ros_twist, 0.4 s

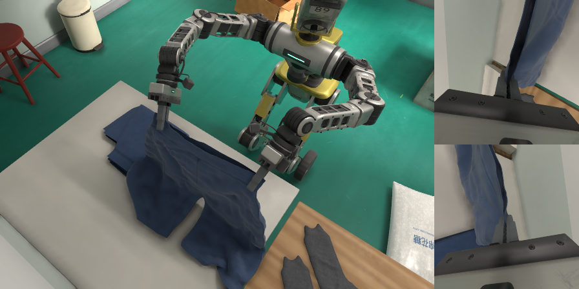R 714 -142 280, 69 37 -62, 66 1 75, 3. L 713 187 279, 75 -9 -66, -66 -1 -75, 3. Base. Camera 1097 340 1052, -46 -33 -82, -60 80 2

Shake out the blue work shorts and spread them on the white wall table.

right_twist: {linear: {x: -0.016, y: 0.000, z: -0.010}, angular: {x: 0.00, y: 0.00, z: 0.00}}
right_gripper: {position: 0.000}
left_twist: {linear: {x: -0.019, y: -0.001, z: -0.010}, angular: {x: 0.00, y: 0.00, z: 0.00}}
left_gripper: {position: 0.000}
cmd_vel: {linear: {x: 0.000, y: 0.000}, angular: {z: 0.000}}
